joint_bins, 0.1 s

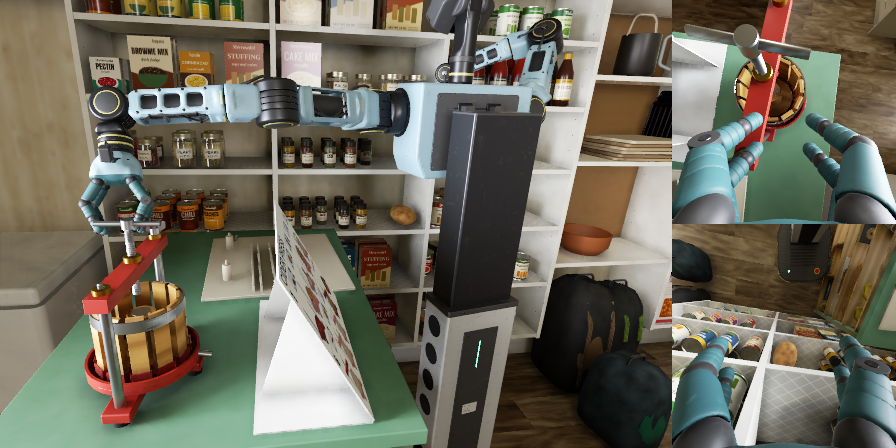R joints -20 146 35 122 -43 67 139, 375 -164 359, 0 0 -100, 0 100 0, 112, tips 19 -66 131, 19 66 131, -19 66 131, -19 -66 131. L joints 78 117 -94 37 -100 89 8, -98 802 265, -42 1 -91, 4 100 -1, 44, tips 18 30 131, 19 -30 131, -19 -32 132, -19 30 131. Torso joints 875. Base. Camera -882 658 507, 90 -32 -31, -32 -95 3

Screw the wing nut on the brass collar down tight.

128 128 128 128 128 128 128 255 128 128 128 128 128 128 128 128 128 128 128 128 125 130 132 131 128 130 129 101 128 128 128 128 128 128 128 128 128 128 128 128 128 128 128 128
